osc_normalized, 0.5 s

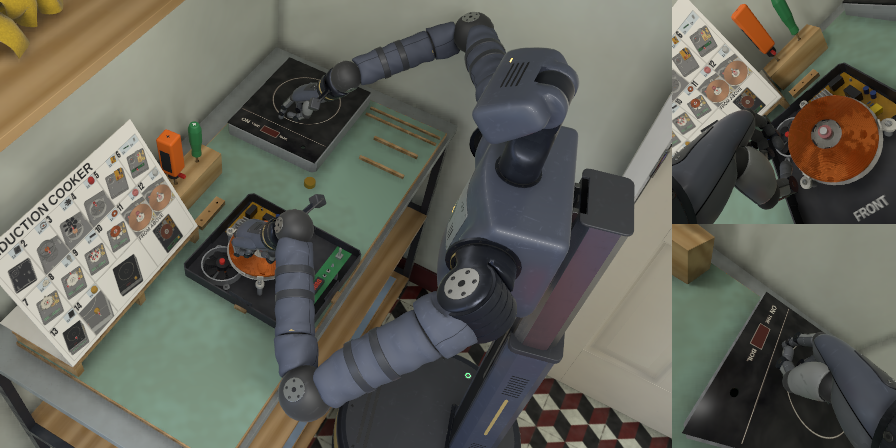R 533 -422 906, -3 3 -100, 94 -33 -4, 0, tips 33 78 95, 29 109 122, 5 40 64, -10 38 59, -22 37 54. L 503 40 952, -1 0 -100, -93 37 1, 8, tips 18 -31 106, 18 -64 107, 6 -44 74, -10 -40 66, -21 -39 59. Base. Camera 209 910 2253, 9 -61 -79, -96 -25 8

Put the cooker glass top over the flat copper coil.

[-0.138, -0.374, 0.048, 0.099, 0.112, -0.504, 1.00, 0.000, 0.000, 0.000, 0.000, 0.000, 0.000, 0.000, 0.000, 0.000, 0.000, 0.000, 0.000, 0.000, 0.000, 0.000, 0.000, 0.000, 0.000, 0.000, 0.000, 0.000, 0.83, 0.000, 0.000, 0.000, 0.000, 0.000, 0.000, 0.000, 0.000, 0.000, 0.000, 0.000, 0.000, 0.000, 0.000, 0.000, 0.000, 0.000, 0.000]
